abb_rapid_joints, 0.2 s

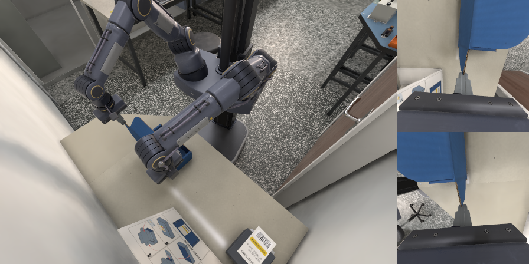R joints -20 44 -30 77 2 70 -78, 531 -211 175, -13 3 -99, 96 -26 -14, 0. L joints -9 62 10 46 -28 87 -84, 615 110 175, -13 4 -99, -96 26 14, 0. Torso joints 517. Base. Camera 767 327 839, -45 -29 -85, -51 86 -3
T_ROB_R: MoveAbsJ [-20.4,44.4,-30.3,76.9,2.5,69.8,-77.9], vmax, fine, tool0;
T_ROB_R: g_MoveTo 0.0;
T_ROB_L: MoveAbsJ [-8.9,62.0,10.3,45.5,-28.4,87.5,-84.2], vmax, fine, tool0;
T_ROB_L: g_MoveTo 0.0;
Set_torso [517.4];
Set_base [0.0,0.0,0.0];

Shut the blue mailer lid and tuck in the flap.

T_ROB_R: MoveAbsJ [-20.9,44.3,-30.1,77.3,2.5,69.5,-77.4], vmax, fine, tool0;
T_ROB_R: g_MoveTo 0.5;
T_ROB_L: MoveAbsJ [-9.1,61.5,10.4,46.7,-28.2,87.0,-83.6], vmax, fine, tool0;
Set_base [0.1,-0.1,0.0];
